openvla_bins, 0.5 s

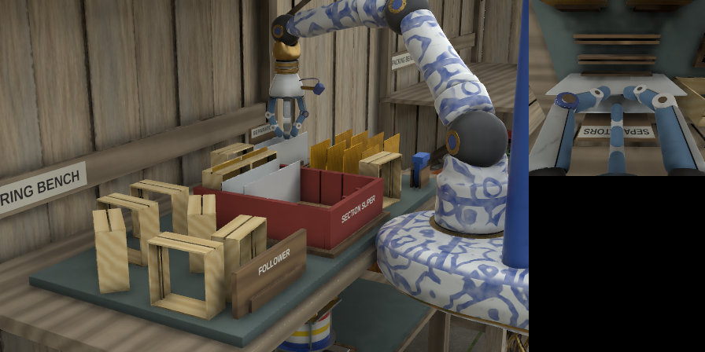R 57 -111 1799, 2 96 28, -88 15 -46, 22, tips 0 -19 147, 16 10 147, -17 10 147. Base. Camera 1373, -1 -96 -27

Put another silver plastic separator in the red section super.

128 141 132 130 130 128 19 128 132 128 124 125 128 132 125 128 128 128 128
